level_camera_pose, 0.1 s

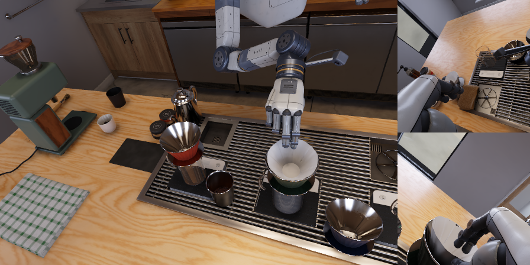R 115 479 423, -13 92 -36, -29 -38 -88, 13, tips 15 33 124, 24 61 126, 7 61 126, -10 41 66, -21 39 59. L 297 284 699, 0 100 0, -38 0 92, 96, tips 15 12 123, 21 -106 124, 4 -106 125, -13 -107 122, -28 -104 102. Camera 702, -14 69 71, 98 20 0
R529620356487592464471462412013t500500500i500500500m500500500r500500500l500500500 L574571425500600500462500592096t500500500i500500500m500500500r500500500l500500500

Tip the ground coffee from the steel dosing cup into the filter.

R529618356487592464471462412015i500501500
